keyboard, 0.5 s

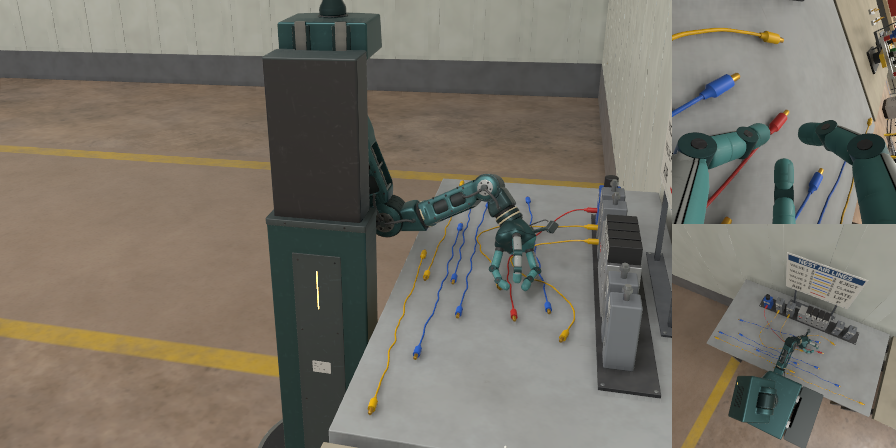R 375 815 1488, -12 56 -82, -90 -42 -15, 30, tips 0 -23 152, 20 12 153, -21 12 152. Base. Camera 874, -1 40 91, 100 4 0

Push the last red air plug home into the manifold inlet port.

> a9 f9 s31
